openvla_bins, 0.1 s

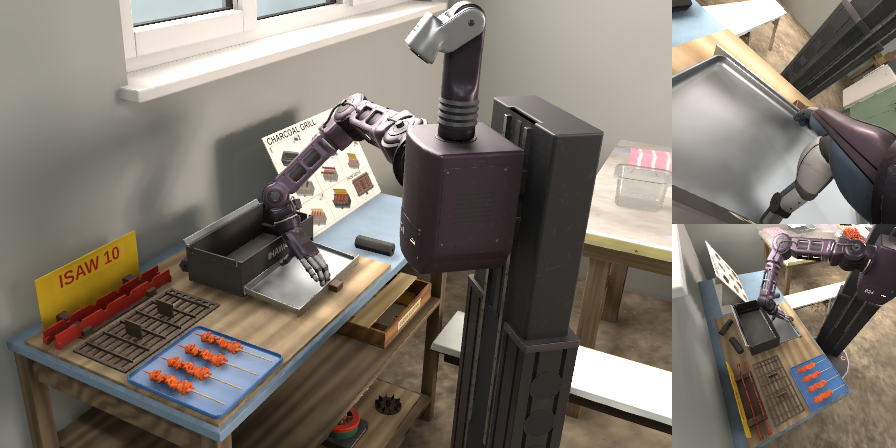R -79 118 1716, -13 87 47, 80 37 -47, 81, tips 4 -19 96, 17 109 91, 3 110 91, -11 113 86, -26 105 70. Base. Camera 844, 2 -91 -41

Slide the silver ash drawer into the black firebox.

130 127 126 128 128 128 255 128 139 135 128 123 130 127 123 130 128 126 129 128 126 129 128 128 128
